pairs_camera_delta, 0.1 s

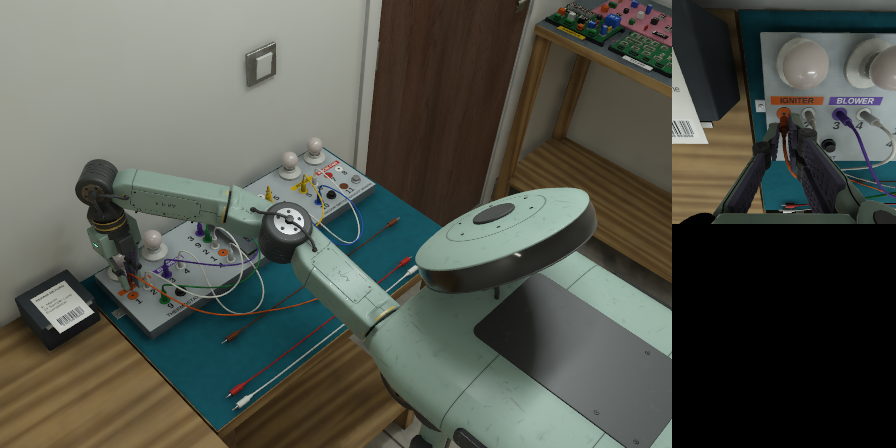R -430 115 1519, 6 78 62, 71 -48 52, 11. Base. Camera 2112, 5 -71 -70

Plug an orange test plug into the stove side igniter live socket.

position x=+0 y=+4 z=+4 rotation rx=-0.5 ry=+0.1 rz=-0.1 grip=-9 | base forward=+0 left=+0 turn_left=+0.0
